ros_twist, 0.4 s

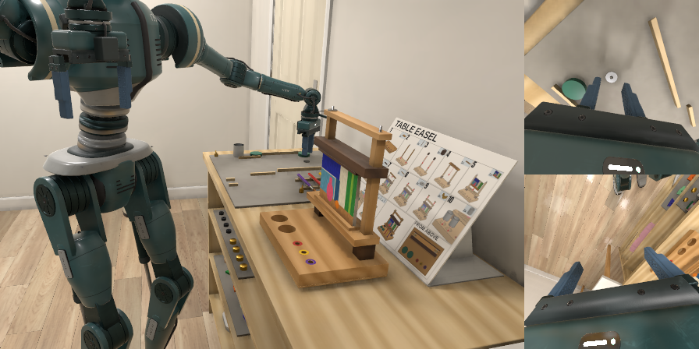R 302 -265 353, 0 0 -100, 0 100 0, 110. L 285 689 53, 0 -1 -100, 1 -100 1, 38. Base. Camera 895 -730 483, -47 82 -33, 86 50 4

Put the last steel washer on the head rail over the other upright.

right_twist: {linear: {x: 0.000, y: 0.000, z: 0.000}, angular: {x: 0.00, y: 0.00, z: 0.00}}
right_gripper: {position: 0.110}
left_twist: {linear: {x: 0.001, y: 0.000, z: -0.013}, angular: {x: 0.02, y: 0.02, z: 0.51}}
left_gripper: {position: 0.038}
cmd_vel: {linear: {x: 0.000, y: 0.000}, angular: {z: 0.000}}
